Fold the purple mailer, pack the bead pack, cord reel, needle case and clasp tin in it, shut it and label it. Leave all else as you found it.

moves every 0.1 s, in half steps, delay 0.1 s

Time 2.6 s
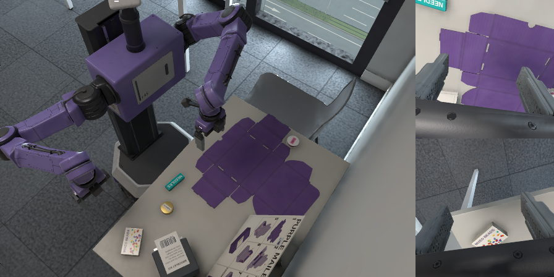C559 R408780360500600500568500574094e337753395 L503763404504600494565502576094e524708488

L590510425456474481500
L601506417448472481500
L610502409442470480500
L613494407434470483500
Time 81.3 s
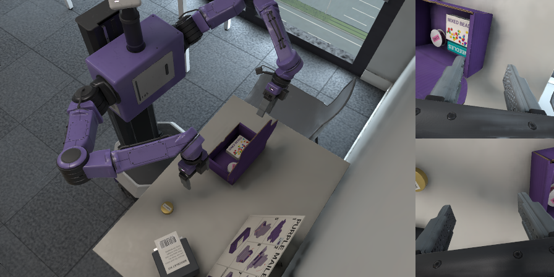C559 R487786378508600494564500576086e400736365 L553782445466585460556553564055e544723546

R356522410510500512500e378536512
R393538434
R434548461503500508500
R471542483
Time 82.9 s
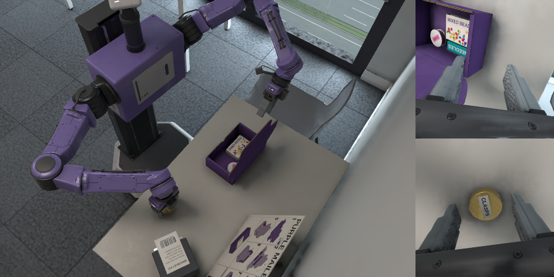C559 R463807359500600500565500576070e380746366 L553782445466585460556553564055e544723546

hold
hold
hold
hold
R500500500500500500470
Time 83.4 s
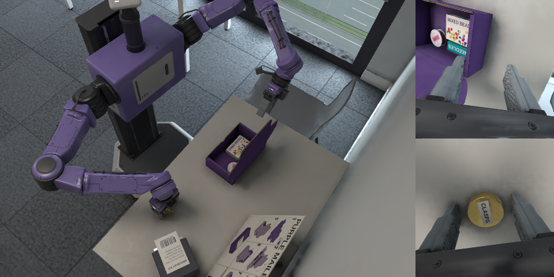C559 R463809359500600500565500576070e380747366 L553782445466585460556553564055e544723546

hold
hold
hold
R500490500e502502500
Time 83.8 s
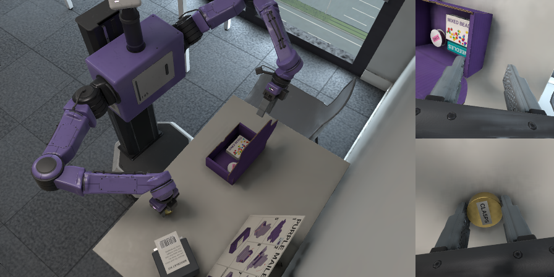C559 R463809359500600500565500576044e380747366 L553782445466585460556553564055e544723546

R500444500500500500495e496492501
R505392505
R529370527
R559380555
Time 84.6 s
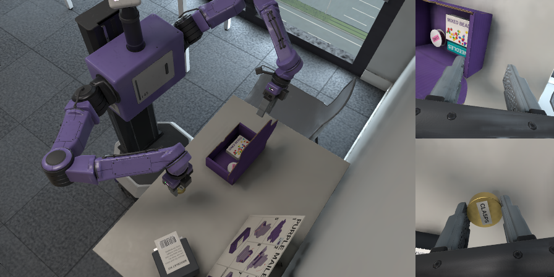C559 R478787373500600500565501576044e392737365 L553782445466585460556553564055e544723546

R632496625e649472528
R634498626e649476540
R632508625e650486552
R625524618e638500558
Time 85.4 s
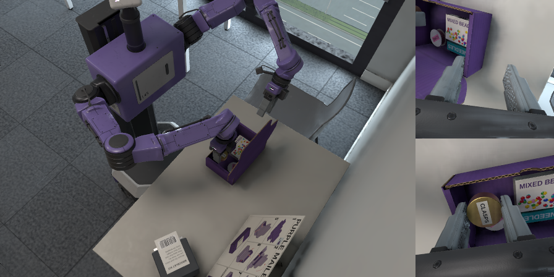C559 R513797406499600499565501576044e435735377 L554782445466585460556553564055e544723546

R502564502
R498542500
R500524500
R500512500
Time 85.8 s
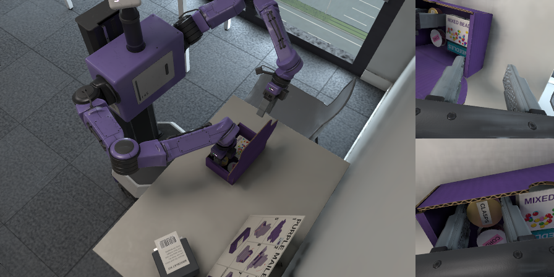C559 R514808407500600500565500576044e437741376 L553782445466585460556553564055e544723546

hold
hold
hold
R500500500500500500510
R500492500500500500508
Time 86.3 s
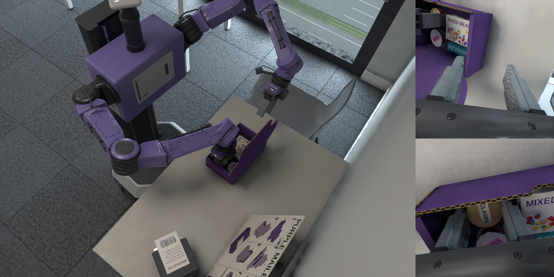C559 R514809407500600500565500576044e437742376 L553782445466585460556553564055e544723546

R500456500
R500414500e493458505
R500382500e489444508
R496374499503498495500e480446504 L495494497502500500500
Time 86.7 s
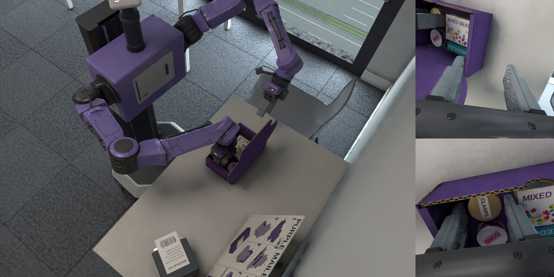C559 R514803407500600500565500576052e437739377 L553782445466585460556553564055e544723546

R484406489514496477500e435480469 L474470470508500490500
R467446477526494453500e379528434 L448444438517498481500
R453480466535492435500e333574418 L427422411524498473500
R448494461538492428500 L415412399529498468500
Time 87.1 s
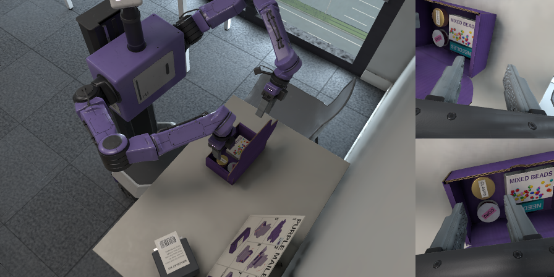C559 R513787406510599506563489577052e428734373 L551779442469587463557549566055e543719541

R458508469532494439500 L413408400529498466500
R472516481521496458500 L420408403527498467500
R486518492512498477500 L430402405525498471500
L446398402522498474500e411460364
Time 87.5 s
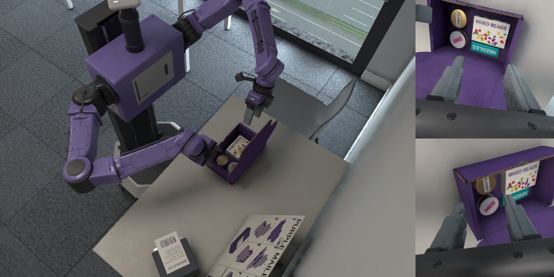C559 R506788400542587524550455574052e403747364 L538764426486596477563526573055e533702521

L482396398515498481500e430492368
L518406399
L544440415
L550474436
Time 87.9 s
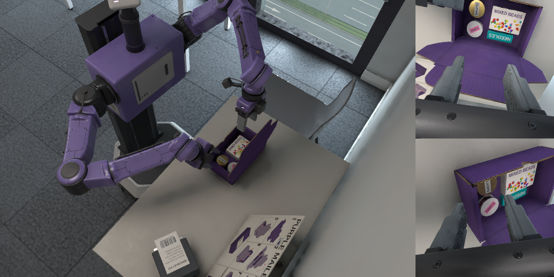C559 R505789400546585527548451573052e399750363 L533748410498599488564511576055e520698499

L538498461
hold
hold
hold
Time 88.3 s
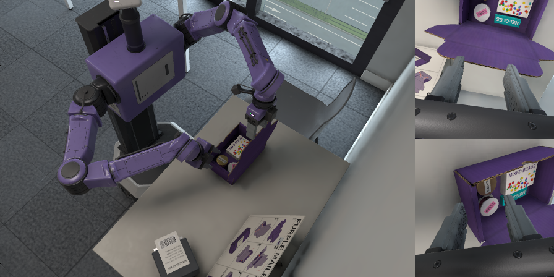C559 R505789400546585527548451573052e399750363 L539745401498599488565511576055e519704488

L502500500500500500500
hold
hold
hold
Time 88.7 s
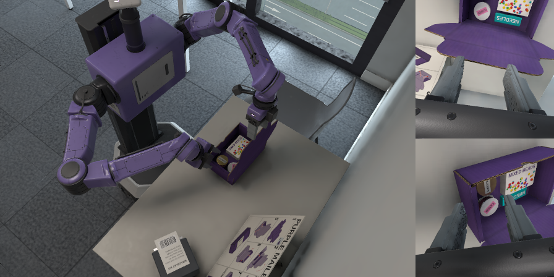C559 R505789400546585527548451573052e399750363 L539745401498599487565511575055e519704488

R502500502500500500460 L501502504500500500460
R505502503500500498460 L503504504500500500460
R505506503500500498468 L503508504500500500460
R502510502 L502512502500500500483
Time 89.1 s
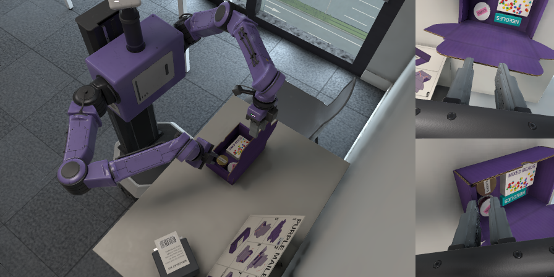C559 R505789400546585527548451573012e399750363 L539745401498599488565511575017e519704488

R500518500 L500516502
R500524500 L500518502
R500524500 L500520502
R500520500 L498520502500500498500
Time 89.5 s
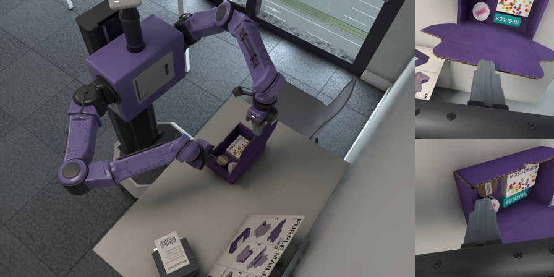C559 R506791400546584527548451573000e399751363 L540747401498599488565511576000e519704489

L486518511497500494500
L472518523494500491500
L461520531492500487500e500458567
L456526536490500488500e497458572
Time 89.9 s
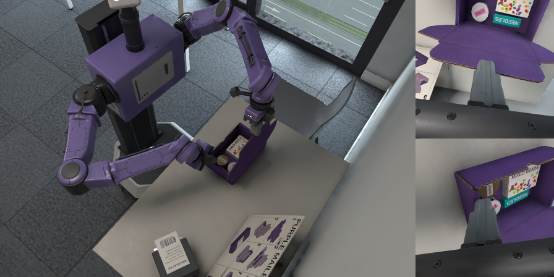C559 R506792400547584527547450573000e399751363 L538749403501599486565510575000e519701492

L457530534490500490500e496466566
L461536531492502489500
R500514500501500504500 L465542529492502489500
L466548526492502489500
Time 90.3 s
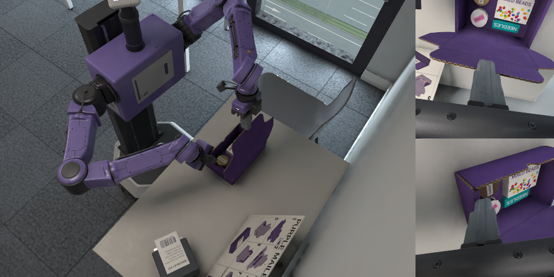C559 R506792400548584526547450573000e399751363 L531750409508597479565511575000e518695504

L470560524492500491500
L475566521492500491500
L482566513492500491500
L492564503492500491500
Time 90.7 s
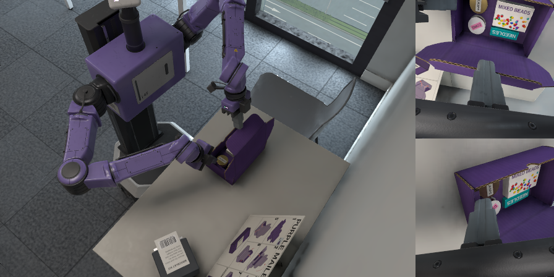C559 R506792400547584527548450573000e399751363 L526758414514596474566510574000e516691510

L508560490492500491500e502504489
L522554478492500491500
L535548467492500491500
L544542460492500491500
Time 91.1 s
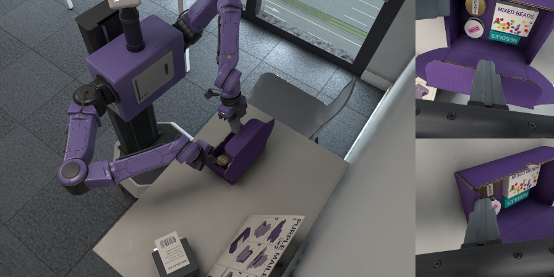C559 R506792400547584527548450572000e399751363 L526767414519593470567510574000e515691510

L547534457494500491500
L549528457495500493500
L539522467
L523512480
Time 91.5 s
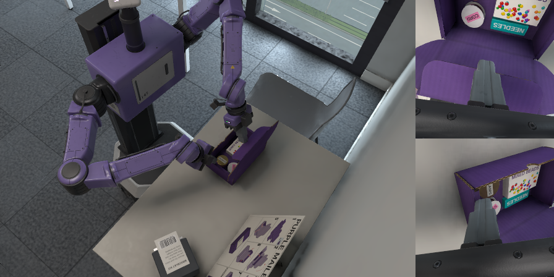C559 R506792400547584527548450572000e399751363 L532772408524591467567509573000e516693504

L496496503502500502500
R500508498 L470480526505500505500e500490524
R493476481e492496499 L456464536508500509500e497484537
R484442456501500504500e484484501 L456452538508500511500
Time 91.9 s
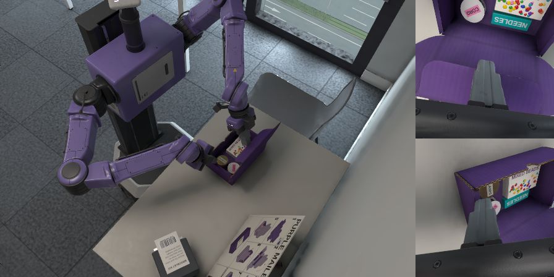C559 R506792400547584527548450572000e399751363 L533772407523591467567509573000e517694504

R475428417e470480501 L465436531511500514500
R476434390503500504500e472486501 L477422531511500516500
R506454375500500502500 L505428564504504522500
R541468377500500500500 L537448607494506525500
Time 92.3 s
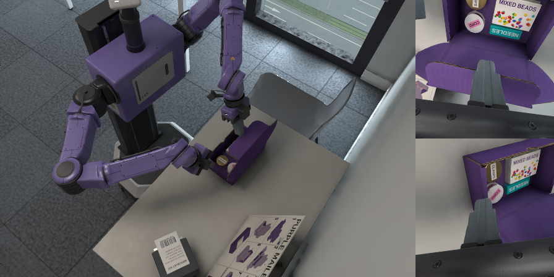C559 R503783390546585527549451572000e395749363 L527763412517594472567510574000e517692510

R560480402498500498500 L573482633485510529500e583548668
R559486434 L598516639479510532500e592582672
R540492464495500497500 L617550619477510533500e594610652
L626574591477508531500e584620617
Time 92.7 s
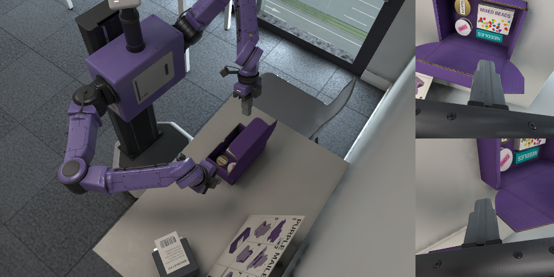C559 R509779373545585527548451572000e402748364 L536758430502594466567524570000e527697532

R506500491 L631592541478508526500e575612558
L630598499482506522500e565594501
R502502498500500500500 L610586470484504515500
L580566459489502508500
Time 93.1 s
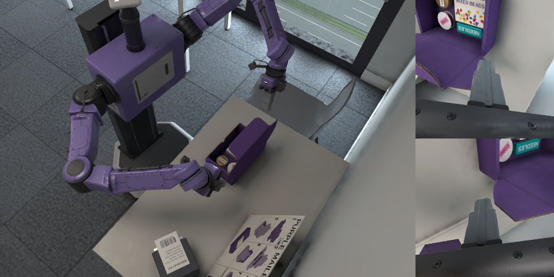C559 R512779371547585526548451573000e404747364 L556770440486588454565543562000e540715545

L547540469
L521518482496500501500
hold
hold
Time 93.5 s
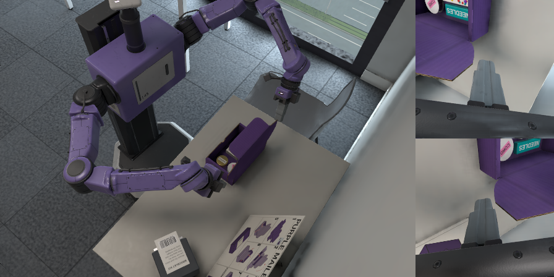C559 R512779370546585526548451573000e404747364 L567779435481585451564548560000e545720539

hold
hold
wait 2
L500496500
hold
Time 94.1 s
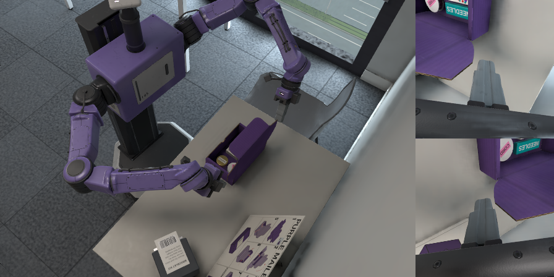C559 R512779371546585526548451573000e404747364 L567779435482585450564549559000e545720539

hold
hold
hold
R509498503 L494502487
R518498507 L488502476
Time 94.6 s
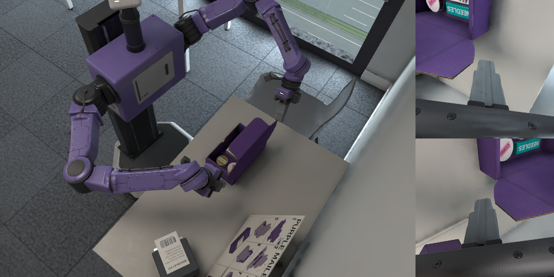C559 R512779371546585526548451573000e404748364 L567778434482585450564549559000e545720539

R520498511 L485502472
R517500513 L484502478
R503500516 L482502493
R491500520 L477500506
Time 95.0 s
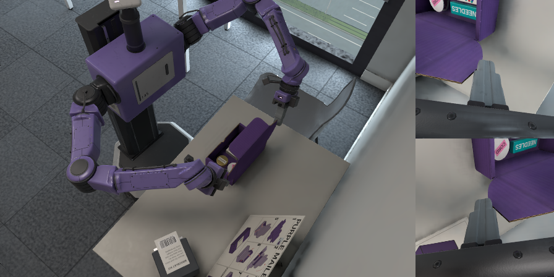C559 R515779372546585526548451573000e407747364 L565779431482585450564549560000e545719535

R481500532 L466500512
R479500542e481504497 L454500514
R482500558e481506497 L441500509
R490500571504498499500 L431500498
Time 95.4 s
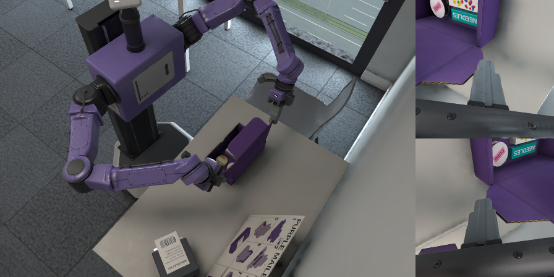C559 R512779376546585525548452573000e404747364 L560779433482585451564548560000e544718538

R508500576506498497500 L428502482497502505500e496494501
R521500571507498495500 L434502469493502507500
R536502563511496492500 L445502455490504510500
R548502550512496490500 L458502445488504510500
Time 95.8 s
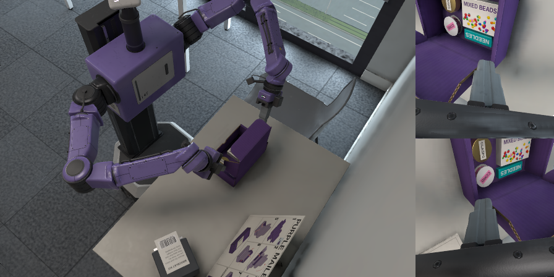C559 R513779387547584528547449572000e404747364 L549779430480584449563551559000e543717539

R555502537511496492500 L473502440489504508500
R551502523509498494500 L486502444493502507500
R518502509504500497500 L494500479
R479500496500500500500 L502500520500500500500
